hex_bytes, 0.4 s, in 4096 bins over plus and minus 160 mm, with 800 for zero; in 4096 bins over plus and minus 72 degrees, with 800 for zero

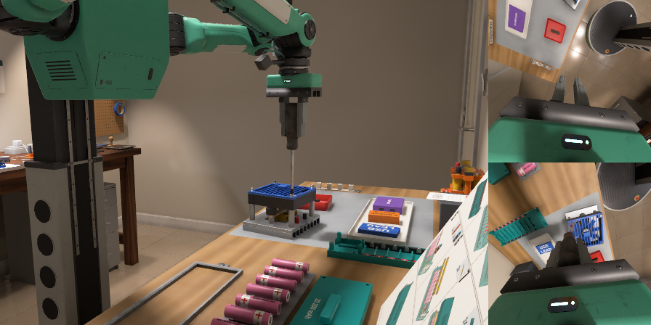R 106 71 907, 1 100 2, -79 -1 61, 29. L 107 -133 1275, -1 100 -1, -98 0 18, 18. Base. Camera 309, 0 15 99, 100 1 0

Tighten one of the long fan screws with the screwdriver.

8167EB80180080FDA2FFF800800800800800800D6B800800800
